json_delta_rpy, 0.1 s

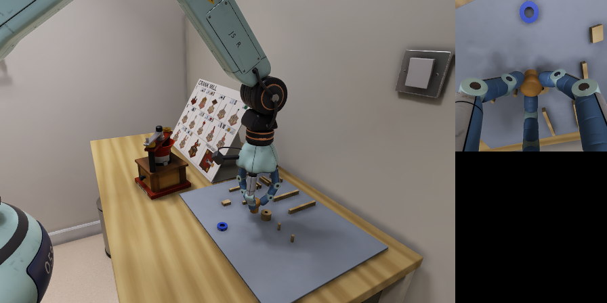R 526 -43 76, 0 0 -100, 73 68 0, 20, tips 0 -18 146, 15 9 146, -17 9 146. Base. Camera 210 -494 428, 43 81 -39, 89 -46 3

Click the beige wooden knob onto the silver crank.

{"arm": {"position": {"x": -11.2, "y": 14.1, "z": 13.8}, "rotation": {"roll": 0.3, "pitch": -0.6, "yaw": 0.0}, "grip": 0.04, "thumb": {"thumb_x": 0.0, "thumb_y": 0.9, "thumb_z": 0.0}}}
